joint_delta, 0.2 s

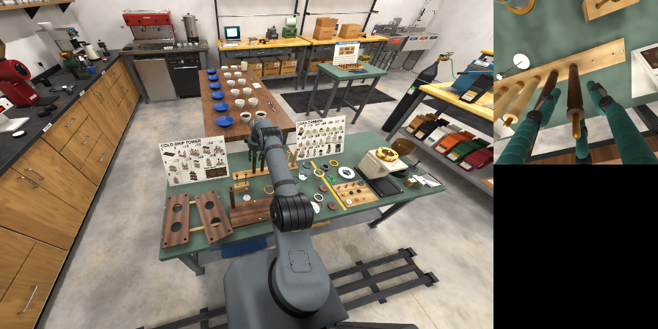R joints 12 -7 73 48 -15 55 -43, 778 -82 166, 21 -3 -98, -40 91 -11, 56. Torso joints 874. Base. Camera 18 150 947, 66 -16 -73, -23 -97 0

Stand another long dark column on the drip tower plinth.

R501499499503501497501500
